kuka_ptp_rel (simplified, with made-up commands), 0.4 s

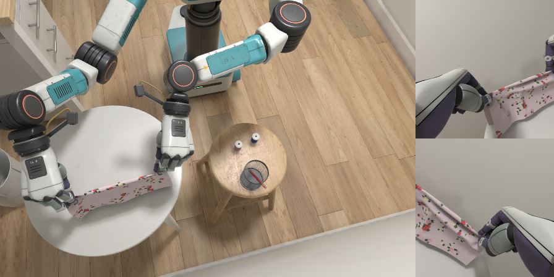R joints 74 39 6 71 43 -80 -20, 754 -494 756, 28 2 -96, 96 7 28, 0, tips 16 44 120, 24 56 121, 7 55 122, -8 29 64, -17 31 56. L joints 111 -10 -88 67 31 -62 100, 727 -281 757, 34 -43 -84, -94 -7 -34, 0, tips 23 -50 121, 16 -58 121, 7 -34 72, -8 -28 64, -17 -31 56. Torso joints 80. Camera 937 -234 1387, -38 12 -92, 24 97 3

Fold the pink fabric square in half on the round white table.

R: PTP_REL {A1 0.12, A2 -0.10, A3 -0.12, A4 -0.14, A5 -0.04, A6 0.06, A7 -0.03}
R: GRIP(0.4)
L: PTP_REL {A1 -0.05, A2 -0.11, A3 -0.02, A4 -0.14, A5 -0.06, A6 -0.03, A7 0.06}
